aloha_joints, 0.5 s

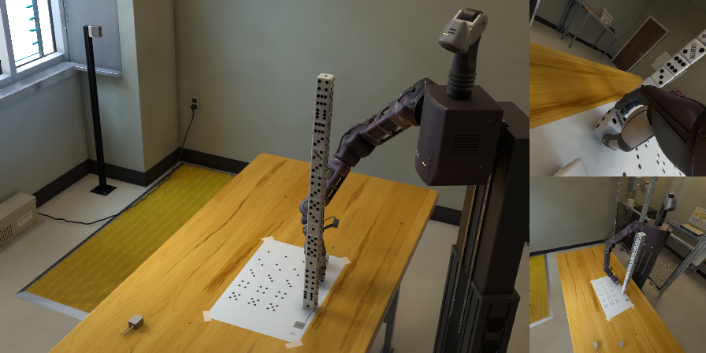R joints 32 42 -84 65 142 -41 -122, 345 -135 35, 1 28 -96, 1 96 28, 34, tips 13 15 104, 20 61 106, 5 61 105, -8 34 52, -17 33 47. Torso joints 880. Base. Camera 661 1537 1261, -7 -88 -47, -100 7 2
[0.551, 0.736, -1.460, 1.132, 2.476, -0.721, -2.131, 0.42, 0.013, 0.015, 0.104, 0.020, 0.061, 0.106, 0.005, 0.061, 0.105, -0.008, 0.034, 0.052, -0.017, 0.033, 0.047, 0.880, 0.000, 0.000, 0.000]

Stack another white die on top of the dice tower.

[0.739, 1.015, -1.552, 1.665, 2.295, -0.558, -1.718, 0.23, 0.014, 0.031, 0.101, 0.019, 0.054, 0.104, 0.005, 0.053, 0.103, -0.008, 0.034, 0.049, -0.018, 0.033, 0.044, 0.880, 0.000, 0.000, 0.000]
